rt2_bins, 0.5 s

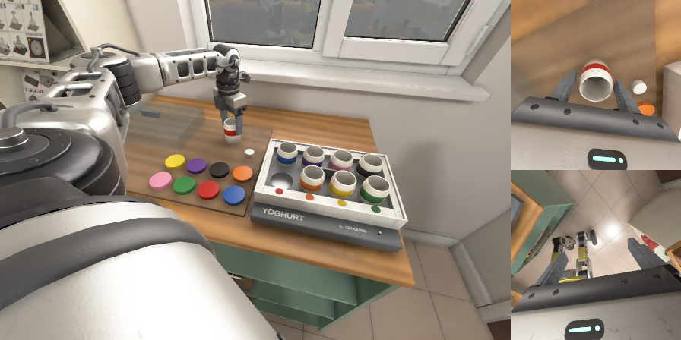R 310 -290 285, 0 0 -100, 0 -100 0, 110. L 449 532 65, 0 0 -100, -5 -100 0, 68. Base. Head 46 45. Camera 97 58 446, 49 50 -71, 72 -70 0

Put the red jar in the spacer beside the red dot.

0 128 128 128 128 128 128 0 128 128 128 128 128 128 155 128 128 128 128 128
